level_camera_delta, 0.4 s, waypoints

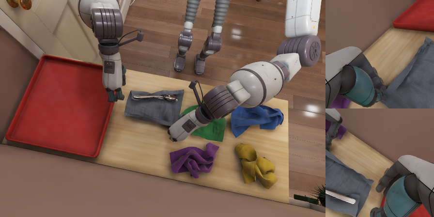R -144 668 283, 2 100 0, -14 0 -99, 38, tips 21 29 154, 29 87 155, 6 87 154. L 71 735 136, -13 98 12, 67 0 74, 0, tips 20 -49 154, 29 -65 155, 7 -56 152. Base. Camera 765, 3 96 29, 100 -3 0

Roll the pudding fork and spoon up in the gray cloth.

R498501498498501495499t500500500i500500500m500500500 L498504493496489495500t501495498i501503498m499492502
